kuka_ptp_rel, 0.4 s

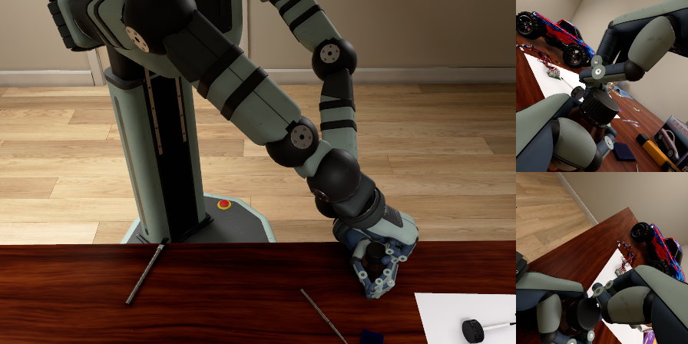R joints 113 8 20 69 -6 -19 -46, 651 -93 83, 3 1 -100, 71 70 2, 0, tips 29 55 91, 19 44 106, 4 35 102, -8 37 46. L joints 69 -6 46 44 -33 35 12, 658 -132 42, 44 -89 -10, -90 -44 -2, 0, tips 13 -34 98, 17 -39 102, 4 -35 99, -9 -38 100. Torso joints 653. Camera 844 -570 659, -54 54 -65, 71 70 -1

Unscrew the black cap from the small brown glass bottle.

R: PTP_REL {A1 -0.28, A2 -0.03, A3 0.01, A4 -0.46, A5 -0.05, A6 -0.26, A7 0.01}
R: GRIP(54.4)
R: SET_thumb({thumb_x -4.6, thumb_y -62.6, thumb_z 21.0})
R: SET_index({index_x 7.3, index_y 53.2, index_z 13.3})
R: SET_middle({middle_x 1.5, middle_y 52.5, middle_z 15.8})
R: SET_ring({ring_x 0.0, ring_y -2.3, ring_z 8.5})
L: PTP_REL {A1 -0.22, A2 -0.21, A3 0.06, A4 -0.65, A5 0.22, A6 -0.34, A7 0.21}
